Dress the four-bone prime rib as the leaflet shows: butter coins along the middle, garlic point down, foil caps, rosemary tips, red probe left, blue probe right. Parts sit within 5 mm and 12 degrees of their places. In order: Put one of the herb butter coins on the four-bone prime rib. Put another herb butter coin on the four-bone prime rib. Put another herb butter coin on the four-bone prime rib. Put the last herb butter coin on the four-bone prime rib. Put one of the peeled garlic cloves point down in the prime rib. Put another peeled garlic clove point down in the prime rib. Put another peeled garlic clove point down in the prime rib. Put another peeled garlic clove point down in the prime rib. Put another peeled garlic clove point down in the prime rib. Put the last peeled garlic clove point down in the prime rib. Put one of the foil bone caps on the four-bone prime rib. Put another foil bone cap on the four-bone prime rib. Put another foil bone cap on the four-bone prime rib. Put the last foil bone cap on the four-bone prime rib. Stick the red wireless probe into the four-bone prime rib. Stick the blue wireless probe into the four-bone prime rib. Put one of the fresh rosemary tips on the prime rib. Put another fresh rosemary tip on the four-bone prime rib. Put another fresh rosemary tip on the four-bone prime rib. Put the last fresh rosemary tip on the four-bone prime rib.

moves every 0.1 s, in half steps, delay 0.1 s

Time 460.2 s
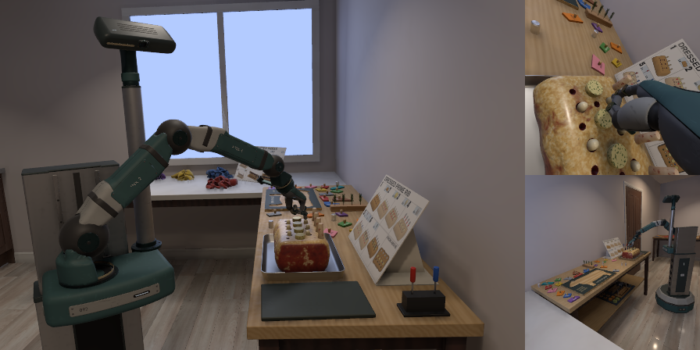C511 R526604576495600496583506556000t533578594i529610621m505540564e438520512

R501486499
R500478494
R499476469500504500500
R500478441500508500500
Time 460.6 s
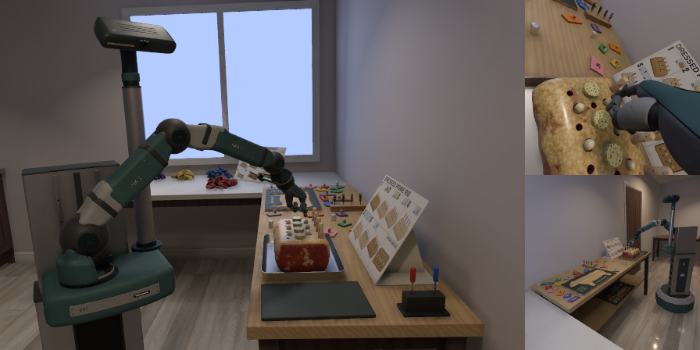C511 R527600573495600496584507555000t533578594i529609622m505540564e437518510

R501482421500512500500i500501500
R501488412499514501500
R502494409499514501500
R501498412500514500500
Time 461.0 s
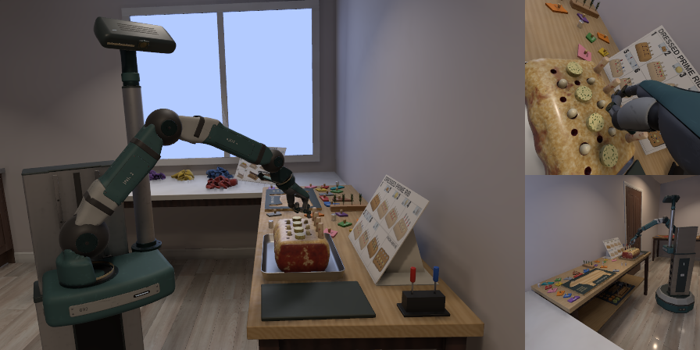C511 R527597556494600497588507546000t533578594i529610622m505540564e433511502

R502500425500512500500
R501500445499508501500
R502500469
R502500487
